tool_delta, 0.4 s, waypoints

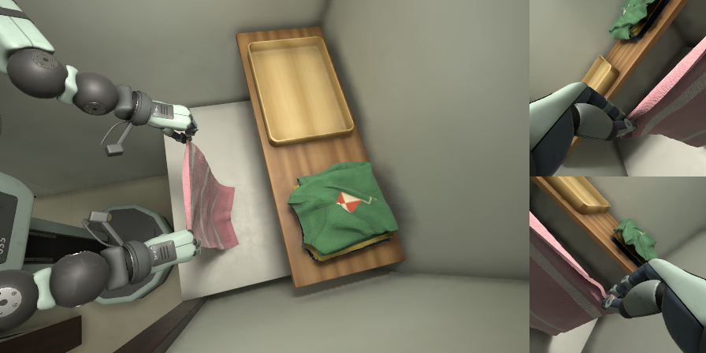R -101 546 46, 12 97 19, 96 -17 24, 0, tips 13 30 105, 15 42 105, 2 39 106, -11 38 103. L -126 550 276, 16 99 3, -98 16 -14, 0, tips 17 -29 106, 14 -42 105, 4 -40 105, -11 -38 103. Base. Camera 965, 9 94 32, 99 -10 0

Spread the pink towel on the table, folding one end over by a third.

R500505465500499500500t502523490i501487494m502493496r500500500 L496494465500499499500t498476491i502512495m500504498r500500500 B500500500
